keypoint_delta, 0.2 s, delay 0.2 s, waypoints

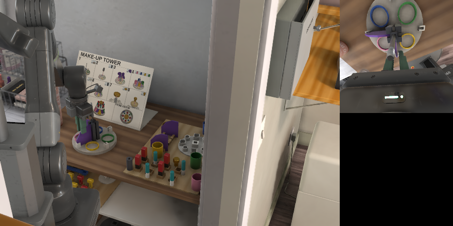R -318 1039 1481, 0 100 0, 69 0 -72, 13. Base. Camera 1126, 1 55 84, 100 -1 0

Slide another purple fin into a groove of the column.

R502443500501500501501500501 B500500500
